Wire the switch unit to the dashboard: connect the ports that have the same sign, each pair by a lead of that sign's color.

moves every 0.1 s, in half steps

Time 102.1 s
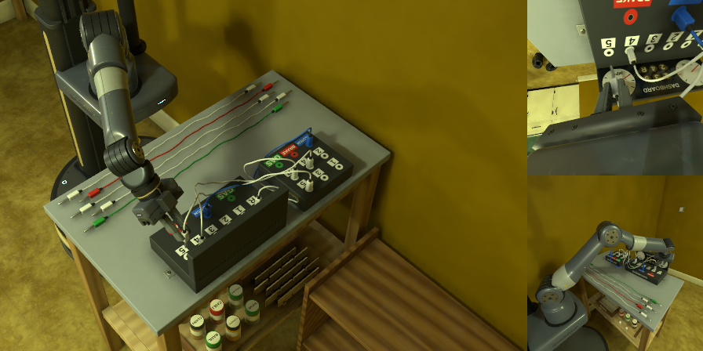C549 R458803469552579468552500585013e407731567

R501540499
R499528501
R500514503
hold
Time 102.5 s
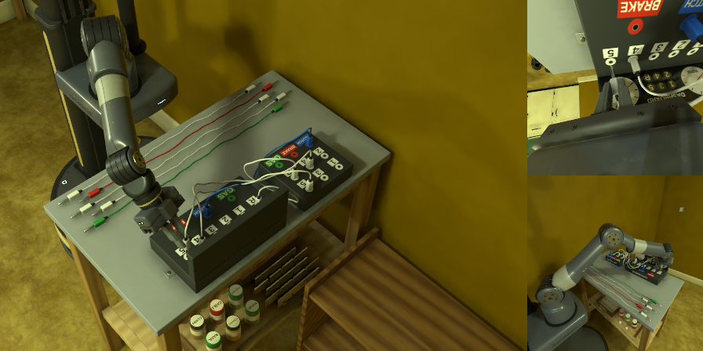C549 R458808469552579468552500585013e407733565

hold
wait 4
R498498504
hold
hold
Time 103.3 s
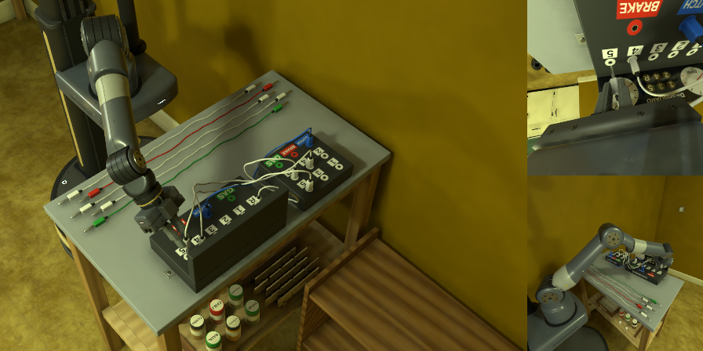C549 R458808469552579468552500585013e407733565

hold
R499502501
R499508501
R499510501
R500510503
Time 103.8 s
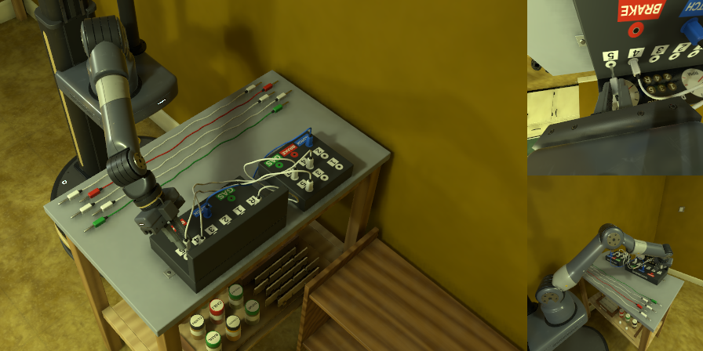C549 R458810469552579468552500585013e407733565

R500512503
R500512503
R499508501
hold
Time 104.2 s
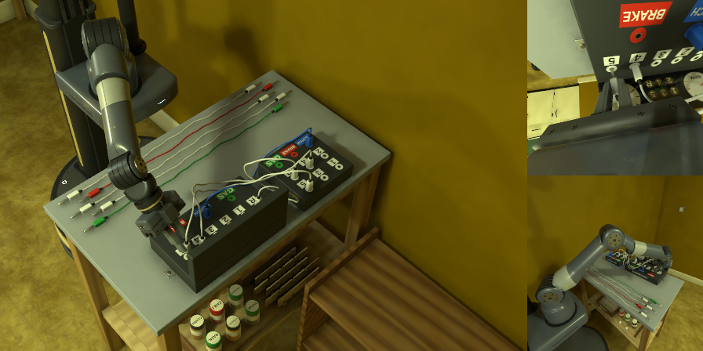C549 R458813469552579468552500585013e407734564

hold
hold
R500508503
R500518503
R500522503
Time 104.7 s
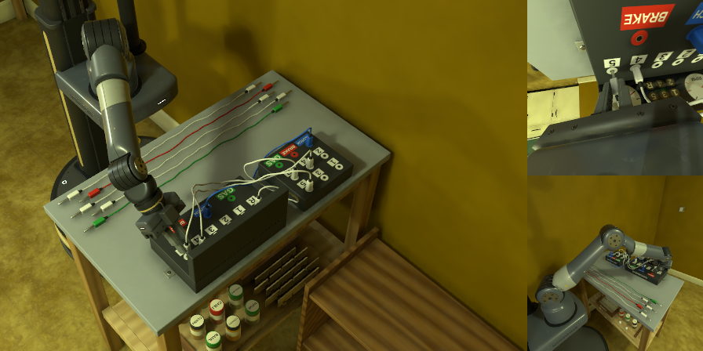C549 R458814469552579468552500585013e407735564

R499526501
R499528501
R500536503
R500538503
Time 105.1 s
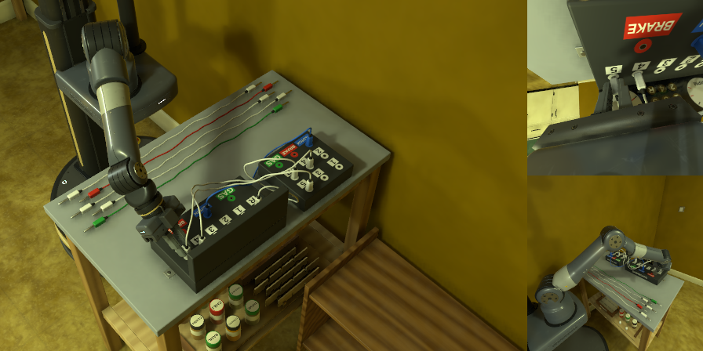C549 R458818469553578467552500585013e408736563

R500536503
R500534503
R500532503
R500518503
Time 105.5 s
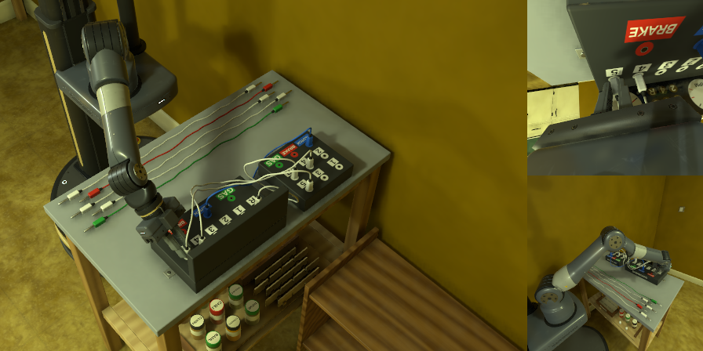C549 R458818469553578467552501585013e408736562

R500504503
R500498503
R500494503
hold
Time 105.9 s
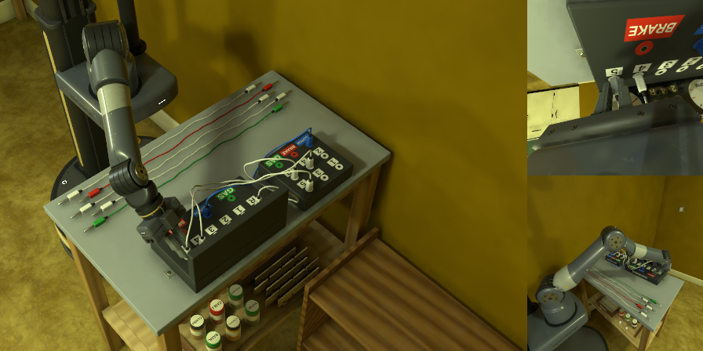C549 R458818469552579468552500585013e408736563

hold
hold
R500494503500500500510
hold
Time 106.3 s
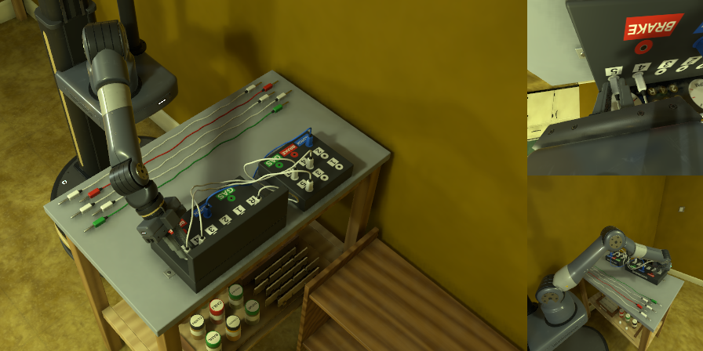C549 R458818469552579468552500585021e408736563

hold
hold
R488488508
R472462517
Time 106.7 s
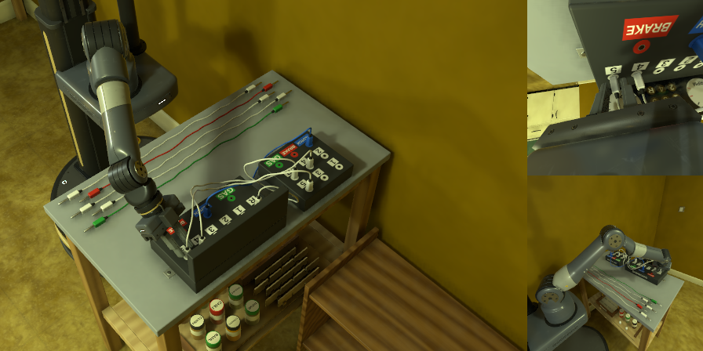C549 R456816470552579468552500585023e407735563

R458444528500498503504
R451442535498494510500
R446448539498486524500
R448458541496476537500
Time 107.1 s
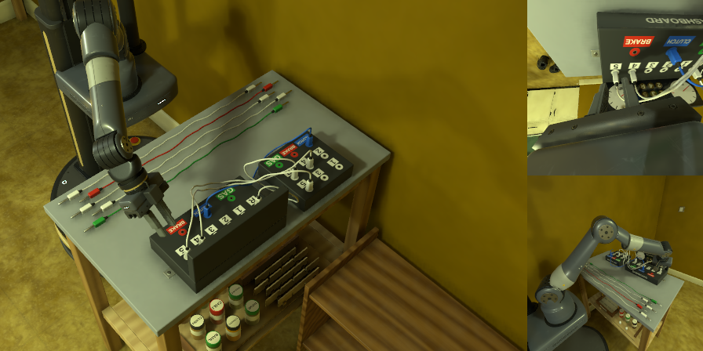C549 R446804478544584470545508589027e403725571

R450468541494472546500
R452478542495470551500
R450484543495468551500
R450490543495468551500
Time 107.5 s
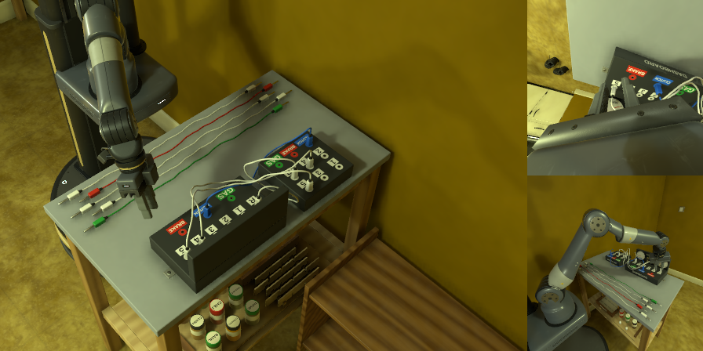C549 R435800486519595474519523596027e403718579

R449494545495470551500
R447498546494470552500
R449500545494468552500
R450500543495470551500
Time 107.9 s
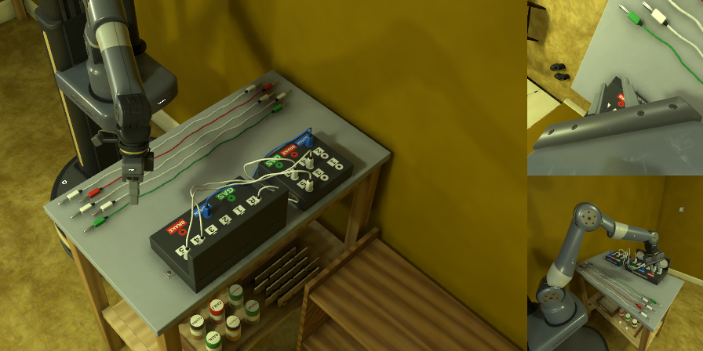C549 R424799496488595470486528595027e405713587

R449502545495470551500
R450506543494470549500
R452512542494470549500
R452520539494470549500
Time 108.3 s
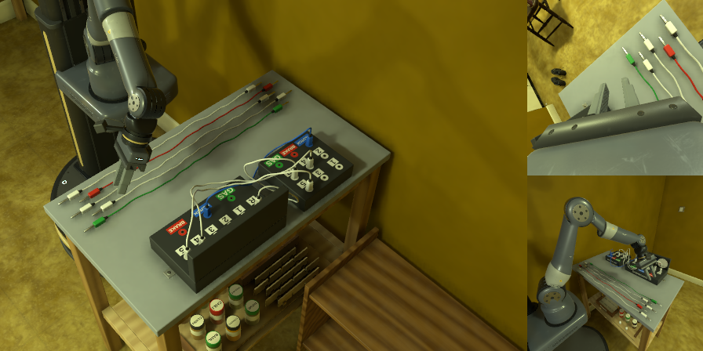C549 R414801505462584460455521587027e406709594

R454528532495472548500
R458538525494472546500
R467548517496474542500
R473556509496478537500
